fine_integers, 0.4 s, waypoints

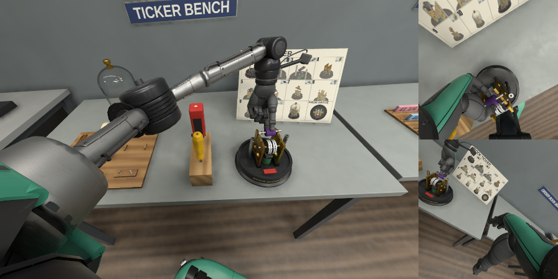R 417 -360 1098, 0 -1 -100, 94 35 0, 96, tips 15 -12 123, 21 106 124, 4 106 125, -13 107 122, -28 104 102. L 543 24 948, -68 -35 -64, -57 -29 77, 9, tips 16 -30 124, 16 -63 125, 7 -45 63, -10 -43 56, -22 -42 51. Base. Head 24 38. Camera 139 35 1283, 62 32 -71, 40 -92 -6
41710,-35993,109768,17935,25750,-78,9600,1502,-1203,12307,2109,10569,12422,397,10622,12529,-1252,10671,12162,-2813,10437,10222,54282,2379,94814,19883,-12180,-5629,867,1633,-3018,12421,1639,-6288,12493,681,-4482,6293,-993,-4329,5570,-2174,-4183,5121,0,0,0,4132,6680

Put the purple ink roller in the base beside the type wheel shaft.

41701,-35992,109761,17935,25752,-79,9600,1493,-1193,12310,2112,10562,12425,393,10616,12531,-1256,10666,12164,-2816,10434,10224,54281,2547,94822,19697,-12342,-5406,0,1833,-4819,11873,1854,-4605,11900,682,-4485,6285,-1006,-4358,5546,-2108,-4094,5205,8,-21,-3,4123,6681
